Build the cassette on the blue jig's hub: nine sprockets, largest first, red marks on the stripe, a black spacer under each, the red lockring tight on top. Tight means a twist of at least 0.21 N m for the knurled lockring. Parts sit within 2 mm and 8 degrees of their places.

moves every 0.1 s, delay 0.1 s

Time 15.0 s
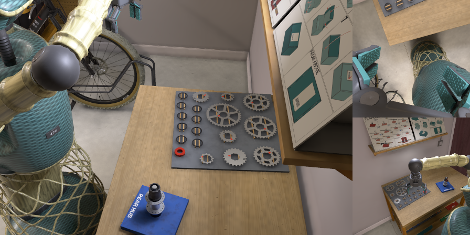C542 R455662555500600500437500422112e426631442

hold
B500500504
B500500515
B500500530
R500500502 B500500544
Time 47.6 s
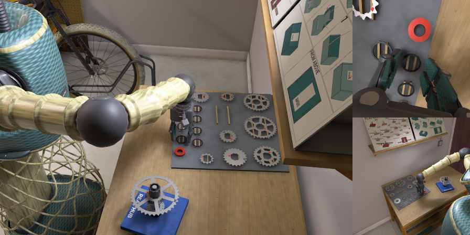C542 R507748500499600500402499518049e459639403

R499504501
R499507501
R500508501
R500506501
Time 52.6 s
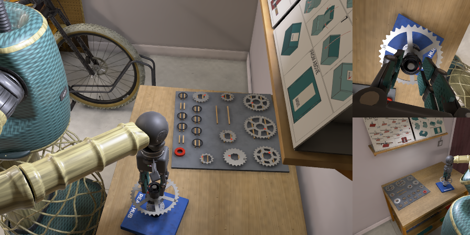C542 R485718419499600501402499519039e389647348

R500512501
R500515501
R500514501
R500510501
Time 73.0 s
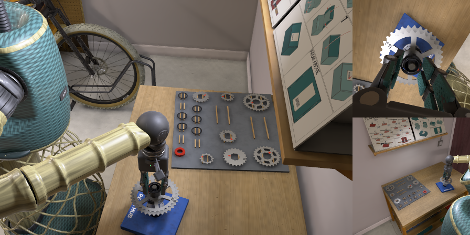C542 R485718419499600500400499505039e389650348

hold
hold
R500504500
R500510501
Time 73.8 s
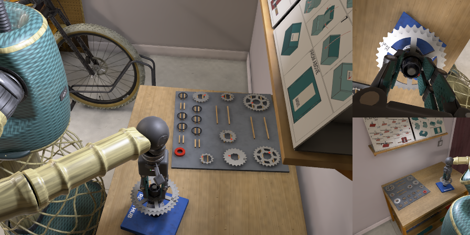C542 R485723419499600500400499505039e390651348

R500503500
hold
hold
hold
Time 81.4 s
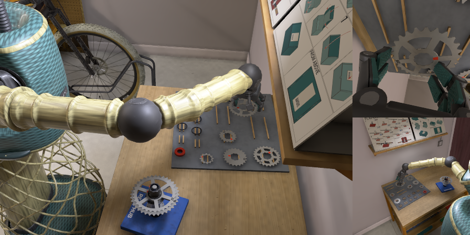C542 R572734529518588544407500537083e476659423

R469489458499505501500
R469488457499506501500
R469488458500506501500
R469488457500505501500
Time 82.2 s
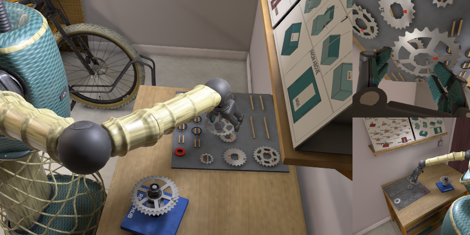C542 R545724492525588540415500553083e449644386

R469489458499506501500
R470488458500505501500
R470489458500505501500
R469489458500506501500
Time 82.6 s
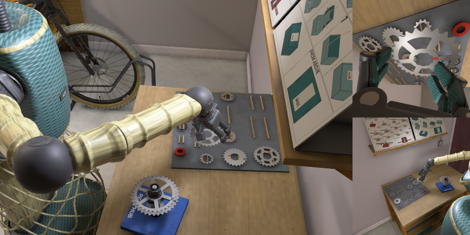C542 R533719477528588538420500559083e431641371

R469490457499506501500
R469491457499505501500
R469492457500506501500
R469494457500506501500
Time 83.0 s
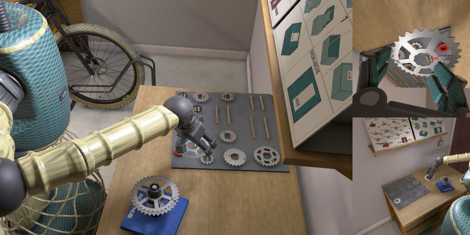C542 R518714456531588535425500567083e411643358

R468495456499506501500
R469497457499506500500
R469500457500505500500
R469503457500504501500
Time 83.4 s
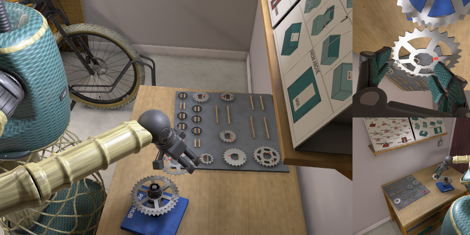C542 R504712437535588532432500573083e388650348

R470505458499504501500
R476506467499504501500
R484507478
R492507489
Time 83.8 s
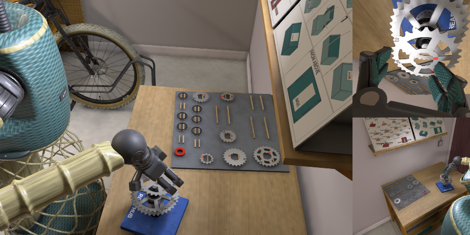C542 R492714421537588530436500577083e368662342

R498506496500501501500
hold
hold
hold
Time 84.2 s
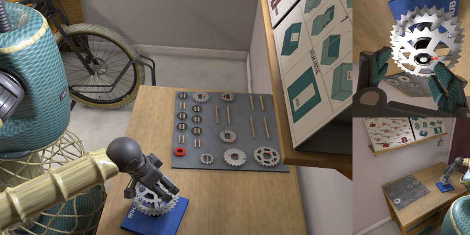C542 R490716418536588530437499578083e365665341

R500502502
R500504503
R501503501
R501501500
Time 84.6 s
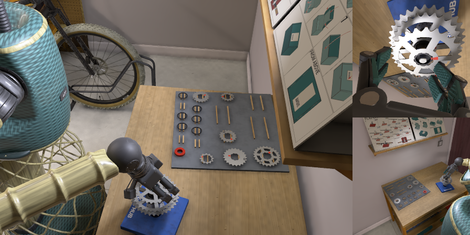C542 R490717418536588529437500578083e365665341

R500500501
R500500502
R500501501
R499501500
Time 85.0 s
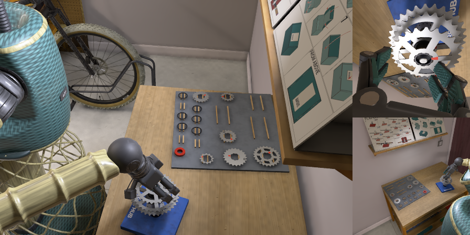C542 R490718418536588530437500578083e366665341

hold
hold
R500504501
R500509501
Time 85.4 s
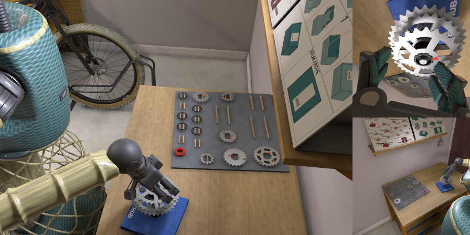C542 R490718418536588530437500578083e365665341

R500510501
R500509501
R500507501
R500505500
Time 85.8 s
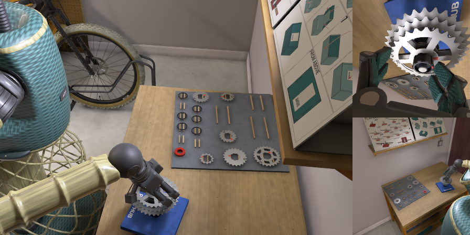C542 R490723418536588530437499578083e366666341

hold
hold
hold
R500500501499500500510
R500500501499500500507
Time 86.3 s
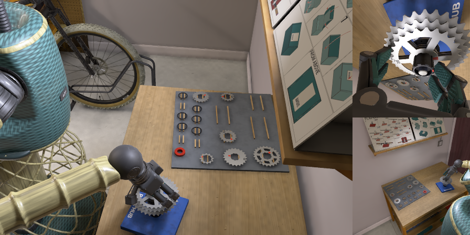C542 R490724418536588529437500578083e366666341

hold
hold
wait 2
R499487501
R500474502
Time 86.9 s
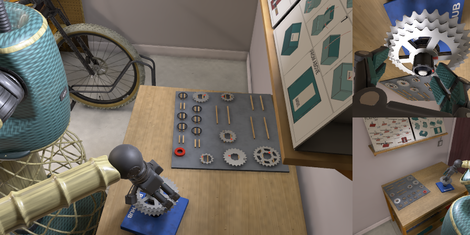C542 R490724418536589529437500578091e366666341

R502470509500499500500
R504475518499497501500
R509485533498495502500
R512495546498494503486
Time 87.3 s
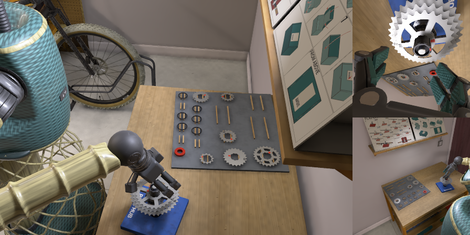C542 R491713422535589529436500577091e369661342

R514502552497492503500
R514506553497491503500e553471520
R513509552496490504500e555475523
R513512552496490504486
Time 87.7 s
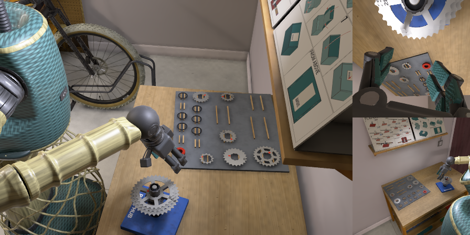C542 R496713442527592529428500569077e389647349

R514513552496490503500
R513513552496490503500
R513514551496490503500
R513515550496490503500
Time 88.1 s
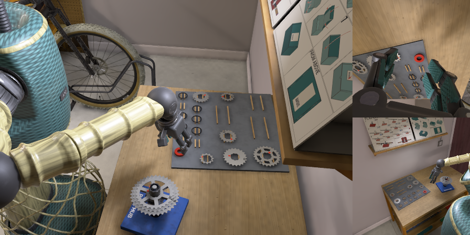C542 R502718465518595526418500557063e414637362

R513515550495490502500
R513516550495490502486
R512516550495490502500
R512516549495490502500
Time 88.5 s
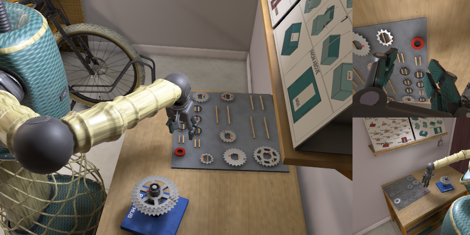C542 R508725486510597521410500544060e437632381

R513516549496490502500
R513516550496490501500
R513517550495490501500
R513516549494490501500
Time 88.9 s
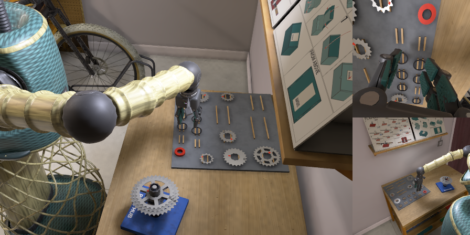C542 R514732508504599515404499530049e456632402

R513517550494490501500
R512517549495491500500
R512519548496492500500
R512519544496492500500
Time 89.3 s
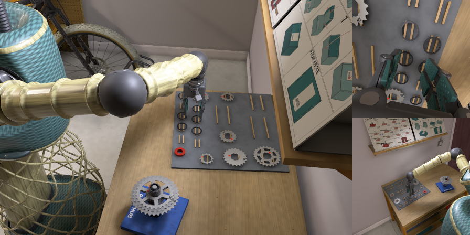C542 R520740529500600506401499515049e470636427

R509517536496493500500
R506513525497495499500
R503506512
R501501503
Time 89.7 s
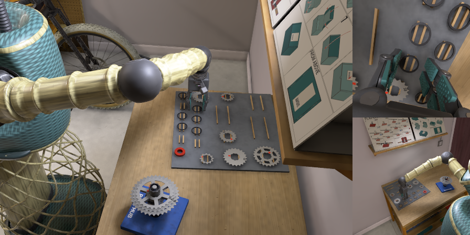C542 R524747545499600500400499505049e478642445

hold
hold
R500504500
R500507499
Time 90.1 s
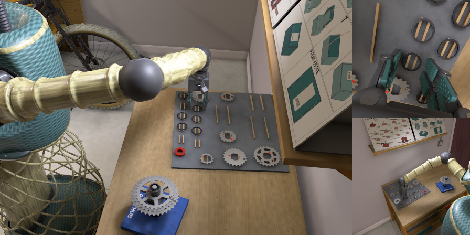C542 R524748546500600500400500505049e478642446

R500508499
R499507499
R499504500
hold
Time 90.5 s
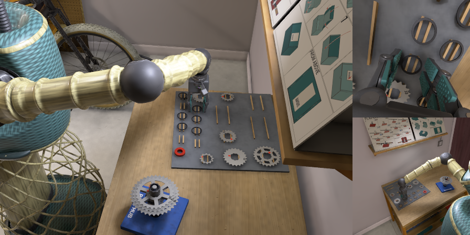C542 R524751546500600500400500505049e479644446

R500500500500500501483
hold
hold
hold
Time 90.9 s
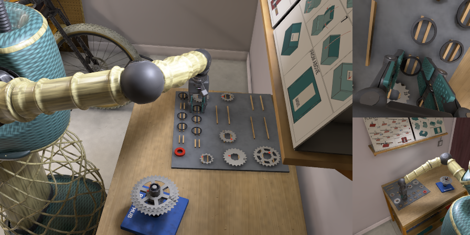C542 R524751546499600500400499505038e479644446

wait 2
R499487497500500499490
R497475490
R492470476
R488472462
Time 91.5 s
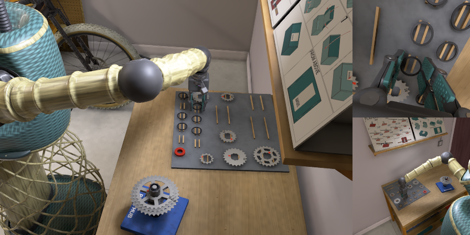C542 R524746544500600500400500505038e477641444

R486477454
R485480451500500501500
R485483450
R485484450
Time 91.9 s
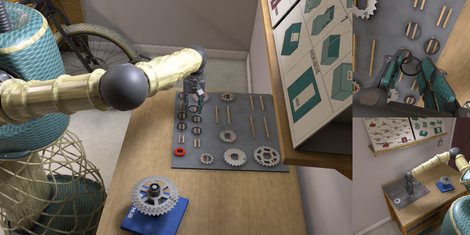C542 R518736525500600501400500505038e468633425

R485484449
R485483449
R485484450
R485484450
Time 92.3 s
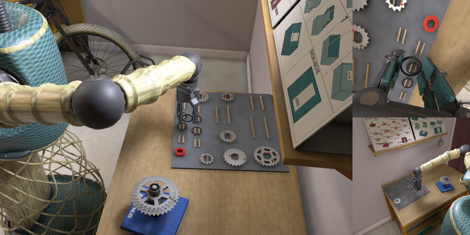C542 R511728504500600501400500505038e456629405

R485484449
R484483449
R484484450499500501500
R485485449
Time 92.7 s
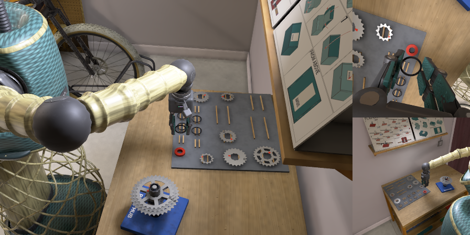C542 R504721482500600501400500504038e440628386

R485486449
R485487448
R484488448
R484490448e458515468
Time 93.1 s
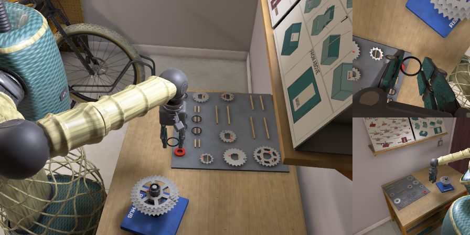C542 R497715460500600501400500504038e422630370

R484494448e459519470
R485498447
R485502447
R485504450
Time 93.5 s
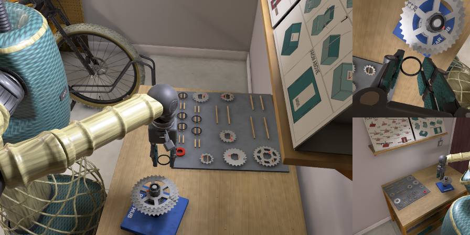C542 R490712437500600501400500504038e403637357

R487506460
R492507472
R497507486
R499506496
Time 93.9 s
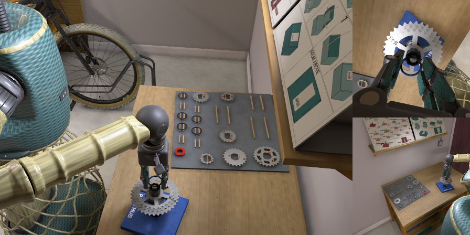C542 R485714421500600501400500504038e389645349

hold
hold
hold
R500503500
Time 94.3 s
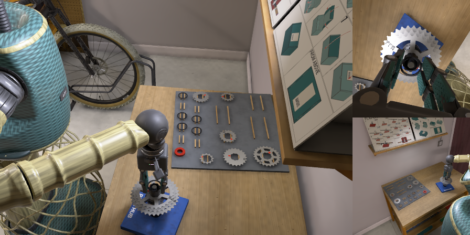C542 R485716419499600501400499504038e388646349

R500507500
R500505499
R500502499
R500501501
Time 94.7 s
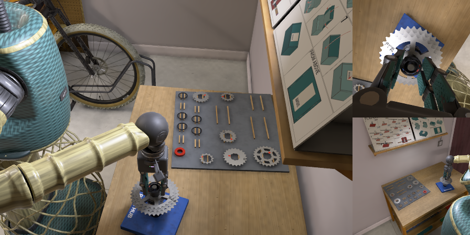C542 R485718418499600501400499504038e388647349

R500500502499500501500
R500500501
R499501500
hold
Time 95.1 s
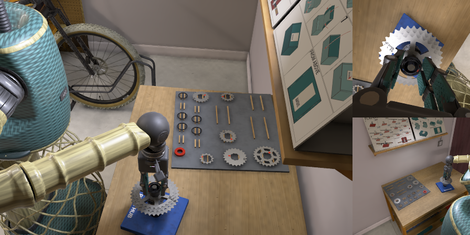C542 R485719418498600500400498504038e389646349

hold
R500507501
R500514501
R500513501
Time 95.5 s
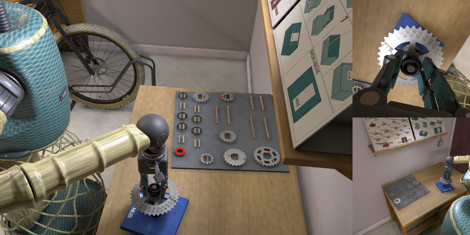C542 R485721418498600500400498504038e389647349

R500507500
hold
hold
R500500501500500500510
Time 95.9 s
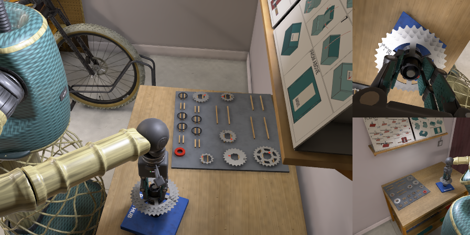C542 R485724418499600500400499504038e389648349

hold
hold
hold
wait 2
R500488500
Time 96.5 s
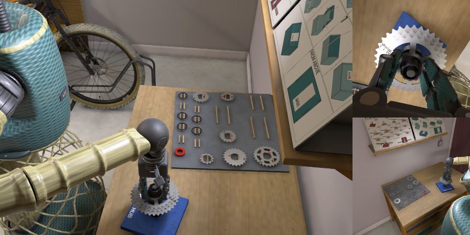C542 R485724418499600500400499504048e389648349

R501476501
R507472506
R515476511e515487508
R529486518e531485515
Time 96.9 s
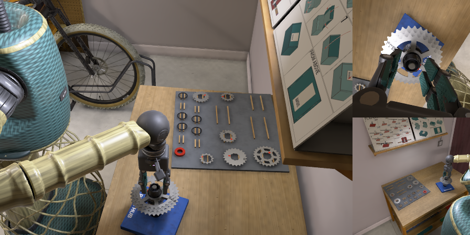C542 R486716419499600500400499504048e390645350

R540496525500500500511
R545503528
R545507529500500499522
R544510528
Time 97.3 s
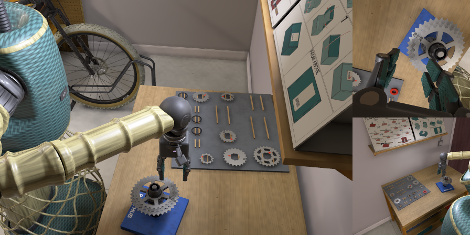C542 R501713428498600500400498504060e406638358

R544513527500500499514
R544516527
R543517527
R542518527
